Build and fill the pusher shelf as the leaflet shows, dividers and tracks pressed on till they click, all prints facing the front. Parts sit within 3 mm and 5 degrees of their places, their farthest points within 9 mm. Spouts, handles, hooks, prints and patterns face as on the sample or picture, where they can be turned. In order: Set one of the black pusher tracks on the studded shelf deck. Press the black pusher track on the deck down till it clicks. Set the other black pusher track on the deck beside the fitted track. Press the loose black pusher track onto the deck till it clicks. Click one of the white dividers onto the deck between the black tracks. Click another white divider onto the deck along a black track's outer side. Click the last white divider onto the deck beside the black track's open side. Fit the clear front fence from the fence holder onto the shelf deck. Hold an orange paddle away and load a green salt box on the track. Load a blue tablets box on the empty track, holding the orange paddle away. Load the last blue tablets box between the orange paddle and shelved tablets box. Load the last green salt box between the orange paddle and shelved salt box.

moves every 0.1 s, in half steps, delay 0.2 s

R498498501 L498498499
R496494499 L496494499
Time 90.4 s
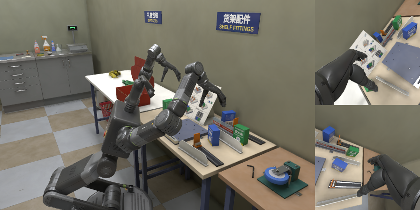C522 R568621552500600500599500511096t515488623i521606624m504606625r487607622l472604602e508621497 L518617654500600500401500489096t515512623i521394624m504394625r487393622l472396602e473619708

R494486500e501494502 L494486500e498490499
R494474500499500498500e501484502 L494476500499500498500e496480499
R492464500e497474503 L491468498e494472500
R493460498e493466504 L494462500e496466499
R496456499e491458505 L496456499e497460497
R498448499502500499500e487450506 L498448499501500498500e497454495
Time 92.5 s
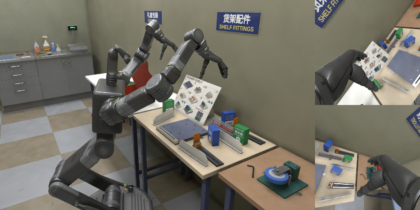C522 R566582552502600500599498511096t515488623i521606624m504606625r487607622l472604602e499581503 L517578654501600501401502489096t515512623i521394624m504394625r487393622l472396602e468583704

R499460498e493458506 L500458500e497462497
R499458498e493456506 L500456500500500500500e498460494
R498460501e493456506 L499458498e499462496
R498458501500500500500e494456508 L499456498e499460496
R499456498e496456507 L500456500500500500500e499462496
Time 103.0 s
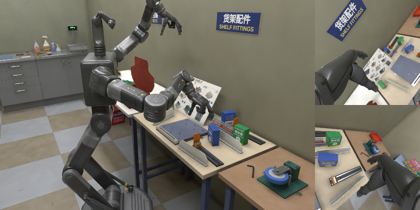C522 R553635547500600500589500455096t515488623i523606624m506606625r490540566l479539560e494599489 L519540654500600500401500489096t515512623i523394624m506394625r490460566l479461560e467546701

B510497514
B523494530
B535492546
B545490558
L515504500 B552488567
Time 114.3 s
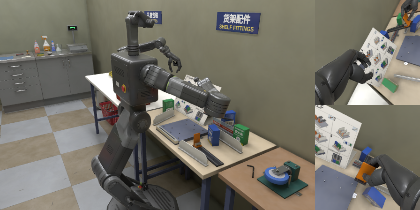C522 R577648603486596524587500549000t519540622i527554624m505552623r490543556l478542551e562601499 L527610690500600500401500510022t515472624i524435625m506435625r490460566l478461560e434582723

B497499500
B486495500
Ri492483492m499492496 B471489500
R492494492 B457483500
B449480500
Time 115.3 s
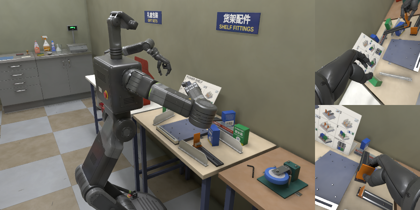C522 R556647577487596525587499549000t518540622i527552624m507554624r490543556l478542551e543601476 L506609664500600501401500510022t515472624i524435625m506435625r490460566l478461560e416582701

hold
Ri492485492m500489494
hold
hold
Rt501521491i492484491m500488493
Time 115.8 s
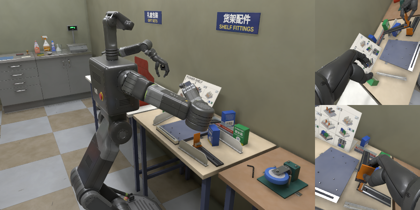C522 R554648574486596524587500549000t517540622i528552624m505554623r490543556l478542551e538601471 L504610661500600500401500510022t515472624i524435625m506435625r490460566l478461560e411582694

hold
hold
R500498500t503521491i498485493
Ri500486493
hold
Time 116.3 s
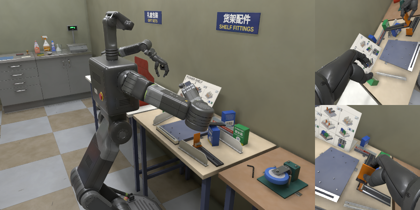C522 R553648573487596524587500549000t516539622i520553624m504552622r490543556l478542551e538601470 L503610660500600500401500510022t515472624i524435625m506435625r490460566l478461560e410582694

R496500501 L500502500500502500500
R488504509 L506516498500508500500
R475510521t500521491i497484492 L512536499500518500500
R460520538 L523560502500530500500
R446528554 L532584504500540500500
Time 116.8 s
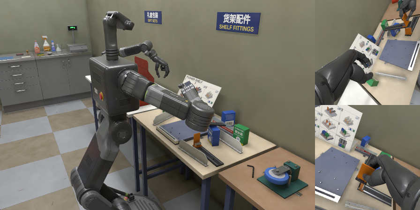C522 R552648575486596524587500549000t518540622i522553624m504551622r490543556l478542551e538602471 L504612660500600500401500514022t515472624i524435625m506435625r490460566l478461560e411583694

R432538570501500498500i501486493m502492495 L541606506499552498500
R420542580t499521490m502494496e516568597 L543616505499556498500
R413546584m501496498e508570608 L538604504499550498500
R411546584i499485493m499498499e496572615 L532584502500542500500
R412546582501500498500e483570612 L521554501501528498500
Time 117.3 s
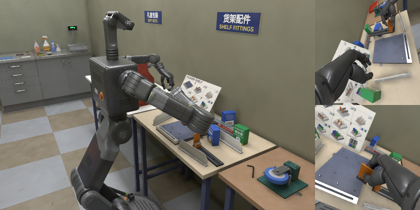C522 R536657591488596525587499549000t518539623i522553624m507551622r490543556l478542551e542614488 L514637662500600500415500552022t515472624i524435625m506435625r490460566l478461560e418592693

R416546579t497520491i496484492m499493497e475564606 L512532499501518498500
R428546565t499520491i493485492m499489494e472552586 L503512497
R445550550501498498500
R468546527t504520491
R486540510i497487494
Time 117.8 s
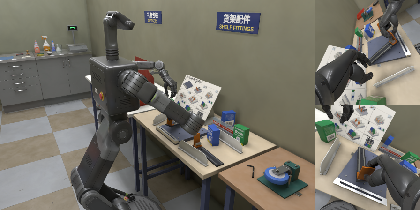C522 R515670611489596525587498549000t513540622i524551623m508556624r490543556l478542551e538631515 L518648662500600500426500567022t515472624i524435625m506435625r490460566l478461560e426599692

R498528499t507520491i497488494
R499516498
R501508498t507522490i495488493
Ri498490495 L500498500
Rt509523490i501492496
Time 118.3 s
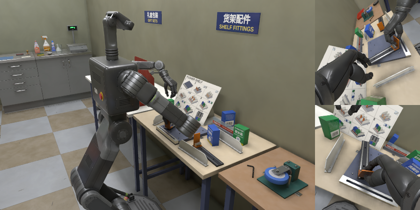C522 R512678613489596526587497550000t513539622i521550623m508554623r490543556l478542551e534636519 L518647662500600500426500567022t515472624i524435625m506435625r490460566l478461560e426599692

hold
hold
Ri498489495m497490495
hold
L501496496
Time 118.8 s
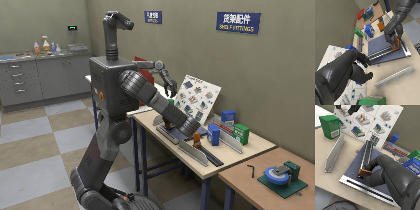C522 R512678614489596526587496550000t514539622i522551623m508554623r490543556l478542551e534636519 L518648662500600500426500567022t515472624i524435625m506435625r490460566l478461560e426599692

hold
Ri500490495
hold
hold
Ri497489494
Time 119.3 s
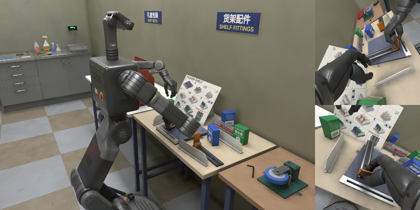C522 R512678614489596526587496550000t515539623i522551623m506554623r490543556l478542551e534636519 L518647662500600500426500567022t515472624i524435625m506435625r490460566l478461560e426598692

hold
hold
Ri499490495
hold
hold
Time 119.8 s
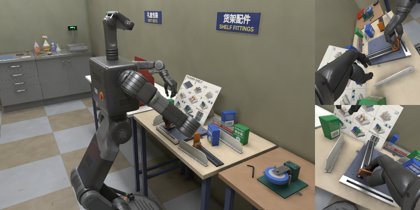C522 R512678614489596526587496550000t515539623i521551623m506554623r490543556l478542551e534636519 L518647662500600500426500567022t515472624i524435625m506435625r490460566l478461560e426598692

R500498494497506505500
R500494492494510510500
R495490491492514515500
R495488491490516515500
R495490491492516515500t505525489i498486494m500491496
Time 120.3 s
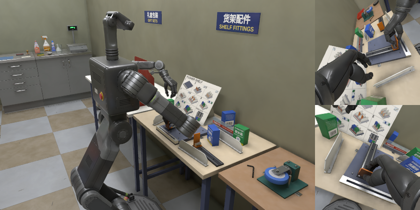C522 R512677613486596524589501546000t516539623i521552623m506552623r490543556l478542551e533637519 L518647662500600500426500567022t515472624i524435625m506435625r490460566l478461560e426598692

R496496493495512512500e501498510
R498502494e501498504
R501506498499502502500t504525488i502488495 L499496496
R499506498
hold
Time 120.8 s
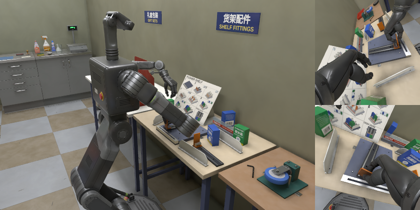C522 R511677612479596521592512537000t516538623i518551623m507552623r490543556l478542551e533637522 L518647662500600500426500567022t515472624i524435625m506435625r490460566l478461560e426598692

Ri498487494
Rt502526488i497486493m498492496
hold
R499498498i494485492
R499488496
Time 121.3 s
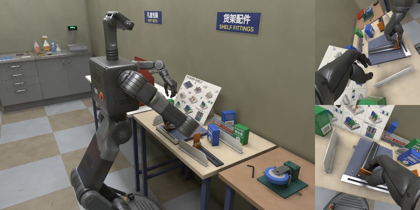C522 R511677612479596520592513536000t518538623i527550623m506551623r490543556l478542551e533637522 L518647662500600500426500567022t515472624i524435625m506435625r490460566l478461560e426598692

R499486496500492500500
R499488496500484500500i499488494
R499494498500480500500i501489495
R498496499502482499500
R499500498502488499500t502525488i499487494
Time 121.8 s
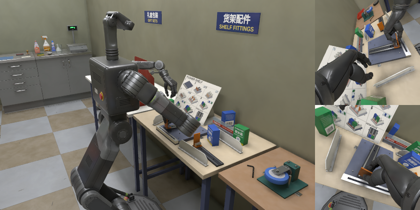C522 R511675612477596518590513543000t516539623i520552624m505552623r490543556l478542551e534636521 L518647662500600500426500567022t515472624i524435625m506435625r490460566l478461560e426598692

R499506496500494500500i498485493
R499510496
R497510497
R498506499i494483492m500494497
R499504498
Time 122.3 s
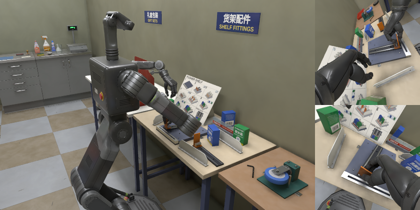C522 R511677611476596517586513549000t519538623i526552624m505550623r490543556l478542551e535635519 L518647662500600500426500567022t515472624i524435625m506435625r490460566l478461560e426598692

hold
Rt500527487i495485492
hold
R501504496500500500500
R501498496i498487494
R502490493
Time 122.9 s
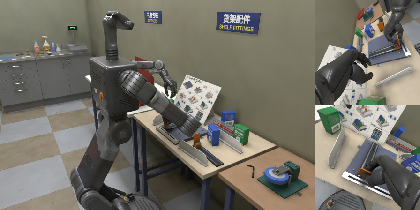C522 R510677612476596517586513550000t517538623i522551624m506552623r490543556l478542551e535635519 L518647662500600500426500567022t515472624i524435625m506435625r490460566l478461560e426598692

R505490495t501527487i500488494
R508492498i501489494
R504498499
R499504498t502526488i497486493e502496501
R497510497
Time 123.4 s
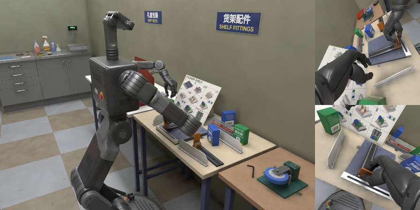C522 R511676611476596517586513550000t515539623i523551624m506552624r490543556l478542551e535635519 L518647662500600500426500567022t515472624i524435625m506435625r490460566l478461560e426598692

R499508498t502525488i499487494
R499506496i503490496
hold
Ri500488495
R501498498i498486493
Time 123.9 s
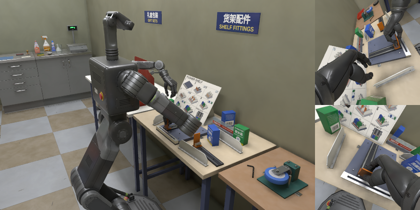C522 R511677612476596517586513550000t515539623i520552624m506553624r490543556l478542551e535635519 L518647662500600500426500567022t515472624i524435625m506435625r490460566l478461560e426598692

hold
Rt500514495i498493497m500496498
R499500498t499500500i496501500m500501500
Ri497502500
R499502498t500499499i499502500m500502500
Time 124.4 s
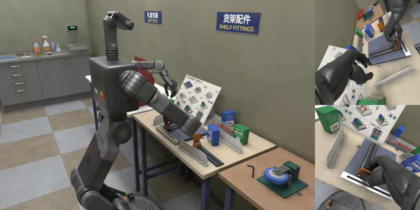C522 R511678611476596517586513549000t515538623i526551624m506552624r490543556l478542551e535635519 L518647662500600500426500567022t515472624i524435625m506435625r490460566l478461560e426598692

Rt500499499i500502500m500502500
Rt500498499i499503500m500503500
Rt500492501i500510501m500510501r500499504l500499501
Rt500486501i501516501m500516501l500498505
Rt500487501i501515501m500516501r500498507l500499504
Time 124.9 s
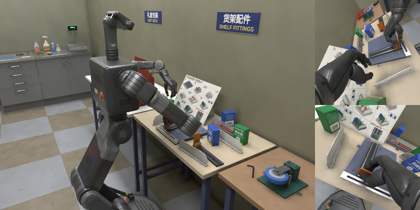C522 R511678611476596517586513550005t515535623i523555624m506555624r490543556l478542551e535635519 L518647662500600500426500567022t515472624i524435625m506435625r490460566l478461560e426598692

Rm500515501l500499503
R499492498i500504500m500506500r500501503l500500502
R499478498m500501500r500500502
R499456498m500498500r500500502l501500502
R499436496r500499502
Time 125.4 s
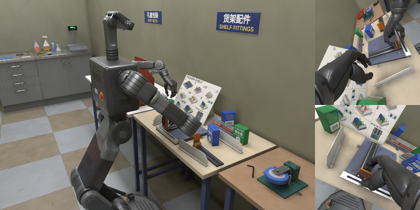C522 R511678612476596517586513550037t515521624i523572625m506575625r490541563l478540556e535635519 L518647662500600500426500567022t515472624i524435625m506435625r490460566l478461560e426598692

R502426499499500498500l500500502e520472521
R507430502e521468525
R517444510497500495500r500500501l500500501
R532464520491500490500
R551480534487500483500t500505500i500496500m500495500l501499501
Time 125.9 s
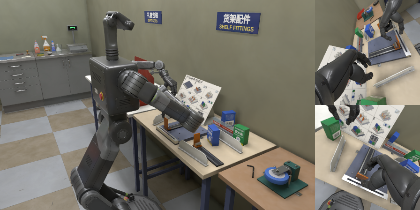C522 R512663612477596517586512549038t515520624i523573625m506573625r490540565l478540559e539629523 L518647662500600500426500567022t515472624i524435625m506435625r490460566l478461560e426598692

R568492544484500478500t500511500i500490500m500490500
R570506545483498476500t501504500i500499500m500499500r500500499
R560520538486500479500t501513497i499494499m500495498r500500497l500500498e501476543
R542542526490500484500t500501500i500497500m500497500r499500500l500500499
R527564515495500489500t500501501i500497501m500497501r500500501
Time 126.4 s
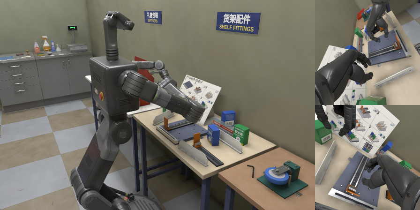C522 R526659621491599505587505549024t515528624i524566625m506567625r490541566l479539560e541622534 L518647662500600500426500567022t515472624i524435625m506435625r490460566l478461560e426598692

R514580505497500495500t499499502i501498501m500498502l500500501
R506584500t501507498i500496499m500497499r500500499
R499574498t502520493i499489496m499490496r500500497l500501498e484526496
R497554497502500499500t500499500i500499500m500499500r500500501l501500500
R499532498i500503501r500500501l500500501
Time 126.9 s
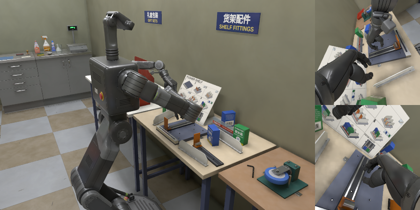C522 R533676625500600499587501549016t515532624i524562625m506563625r490540566l479539559e538626538 L518647662500600500426500567022t515472624i524435625m506435625r490460566l478461560e426598692

R497524497r500500502
R497518497501500502500
R497518497499500504500
R497522495497500505500
R495526495497500505500i501502501m500501501
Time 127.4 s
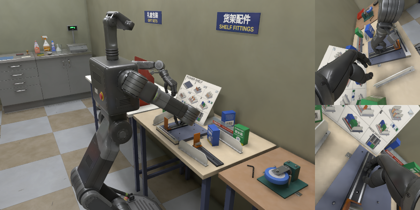C522 R533685625500600500587500549014t515532624i523561625m506562625r490540566l478539560e536629537 L518647662500600500426500567022t515472624i524435625m506435625r490460566l478461560e426598692

R494530493m500502501
R494530493497500503500
Rt501500501
Ri502503501
Ri502504502m501503502
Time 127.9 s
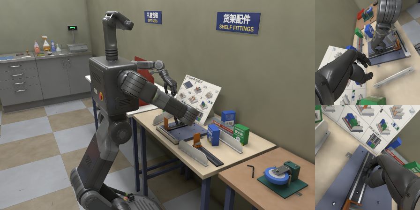C522 R533685625498600500588502548015t515531624i523561625m506561624r490540566l478539560e535629537 L518647661500600500426500567022t515472624i524435625m506435625r490460566l478461560e426598692

R494528493t501496501i502507502m501507502 L500500500
R494516493498500501500t501494501i501510502m501509502 L494506500
R498502492499498498500t501493500i501511501m500510501 L484514500498500499500
R507484479501486498500t501492500i501511501m500509501 L471530500495502497500
R519468462501472498500t500496500i501509501m500506501e536468443 L462544498495502495500
R526456437502454499500t500495500i500505500m500505500e550452408 L461562494497500495500
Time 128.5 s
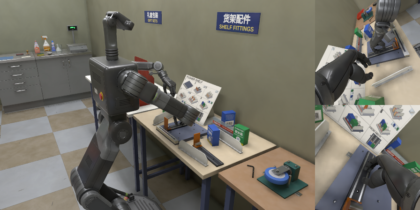C522 R533685625498600500587502550026t515527625i524567626m507568625r490540566l478539560e536629537 L515649662501600499426502567022t515472624i524435625m506435625r490460566l478461560e424599692

R531456417502442501500t499494500i499504500m500504500e551440381 L467572492497500495500
R533460406503436503500i499502499m500503499e541434369 L478572496
R535458406503434503500t500497500e530422372 L489562497
R534460410501434504500 L496542499
R534460412501434504500 L498526499
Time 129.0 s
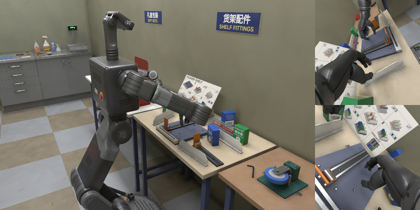C522 R540676607498600501556500583041t515519625i524575626m507575625r490540566l478539560e546618513 L508666661505600495426506567022t515472624i524435625m506435625r490460566l478461560e415604691

R533462416501438504500e504412416
R529462424501444504500e499422436
R530464428501448504500
R529466430501448504500
R527470431501448502500
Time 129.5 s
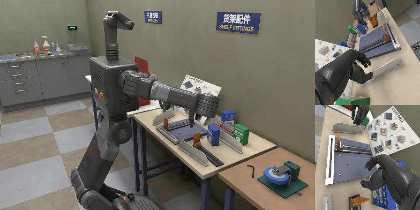C522 R548666586496600500506501600042t515519625i524575625m507576625r490540566l478539560e549597489 L508671661504600495426506567022t515472624i524435625m506435625r490460566l478461560e415606690

R525474433499450502500
R523482438499454502500
R517500454499462502500
R510518468501474502500
R504526484500486500500
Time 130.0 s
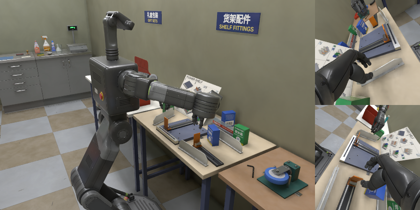C522 R555661570494600498464500593042t515519625i524575625m507576625r490540566l478539560e545593479 L508671661504600495426506567022t515472624i524435625m506435625r490460566l478461560e415606690

R500526492
R499516498
hold
hold
hold
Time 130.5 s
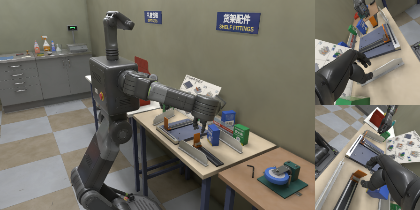C522 R556666567494600497456500590042t515519625i524575625m507576625r490540566l478539560e545596480 L508671661504600495426506567022t515472624i524435625m506435625r490460566l478461560e415606690

hold
hold
R498496499 L498500501
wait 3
R496508501
R497522503
R496542501e504514514
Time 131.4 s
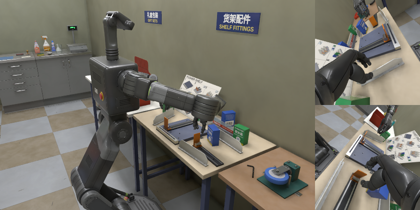C522 R556666567494600497456500590042t515519625i524575625m507576625r490540566l478539560e545596479 L508671661504600495426506567022t515472624i524435625m506435625r490460566l478461560e415606690

R496558501e505518517
R496568499
R498568499500500500500
R499554498
R500540500t500504500i500498500m500498500
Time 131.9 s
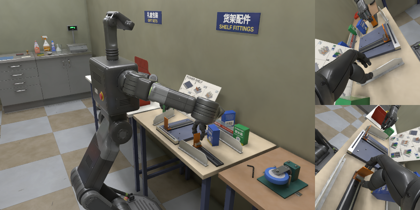C522 R556679567494600497456500590042t515519625i524575625m507576625r490540566l478539560e545600483 L508671661504600495426506567022t515472624i524435625m506435625r490460566l478461560e415606690

R498526501t500506500i500496500m500496500
R498518499i500496500m500496500
Rt500505500i500496500m500496500
R498502499t500504500i500496500m500496500
Rt500504500i500496500m500496500
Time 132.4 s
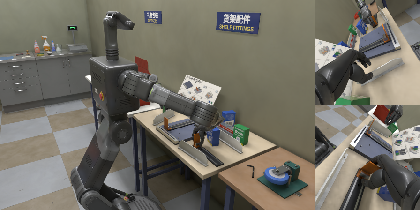C522 R556688567493600497456500590032t515524625i524571625m507572625r490540566l478539560e545605485 L508671661504600495426506567022t515472624i524435625m506435625r490460566l478461560e415606690

Rt500504500i500496500m500496500
Rt500505500i500496500m500496500
Rt499500500i500496500m500496500
Rt500506498i500498499m500498499
Rt501518494i499493498m499493497r500500497l501500498
Rt503530489i498488496m499489495
Rt503530488i498486496m499487495r500500497l501500497
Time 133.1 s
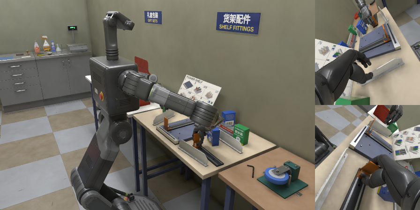C522 R556688567494600497456500590023t515528625i524565625m507566625r490540566l478539560e545605485 L508671661504600495426506567022t515472624i524435625m506435625r490460566l478461560e415606690

Ri498485495m499486494r500500497l501500497
R499492498m499485494r500500497
R499484498r500500497l500500498
R500468500r500500497l500500498
R498450501
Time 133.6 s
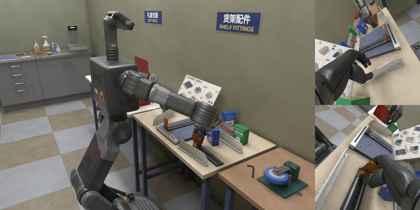C522 R556688567493600497456500590020t515531624i524566625m506566625r490540561l479539556e545605485 L508671661504600495426506567022t515472624i524435625m506435625r490460566l478461560e415606690

R498426501t504529488m500486494r500501497l500501498e504462484
R498402499500498500500e503452481
R489392507500486500500e506454492
R474396519498466501500r499501499l500501499e515462519
R461416533498450501500
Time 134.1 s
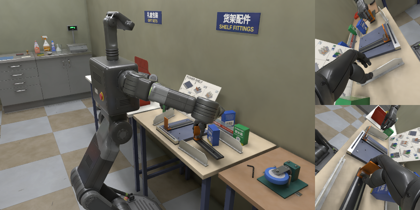C522 R556674567494600497456500590020t515531624i524565625m506565625r491541558l479540553e545598482 L508671661504600495426506567022t515472624i524435625m506435625r490460566l478461560e415606690

R457442539498440499500
R455464539498436499500t503529488r500501499l500501499
R454480537498436501500
R454488537500436500500e519502584
R452494538499438498500e515498585
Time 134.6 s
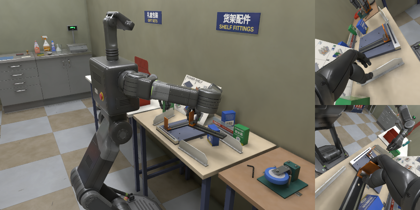C522 R547655575497600494423501563020t515531624i524565625m506565625r490542557l478541552e550593492 L508671661504600495426506567022t515472624i524435625m506435625r490460566l478461560e415606690

R452496536499438498500e510496584
R452500538499436498500
R454506535499436498500
R454514535499438498500
R456526535499438498500
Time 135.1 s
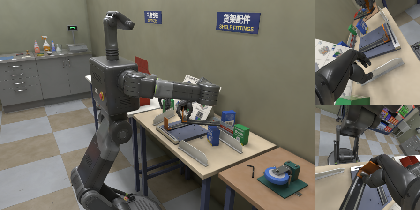C522 R536654584501600493401502512020t515531624i524565625m506565625r490542556l478542551e554593514 L508671661504600496426506567022t515472624i524435625m506435625r490460566l478461560e415606690

R456540535499438498500e482516594
R462558529501448498500e478526580
R474578517502464499500e478536556
R485580506500480500500
R494564500
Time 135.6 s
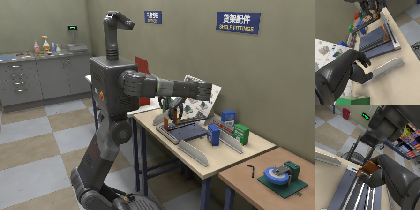C522 R525663594506600494409503459020t515531624i524565625m506565625r490542556l478542551e550597536 L508671661504600495426506567022t515472624i524435625m506435625r490460566l478461560e415606690

R498542499
R499526498
R499512498502500499500
hold
hold
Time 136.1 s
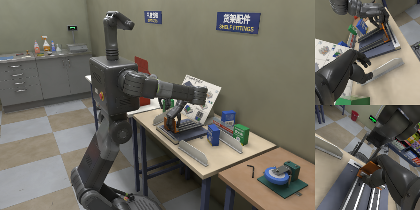C522 R523678595506600495413503451020t515531624i524565625m506565625r490542556l478542551e546605541 L508671661504600495426506567022t515472624i524435625m506435625r490460566l478461560e415606690

hold
hold
hold
R501498496
hold
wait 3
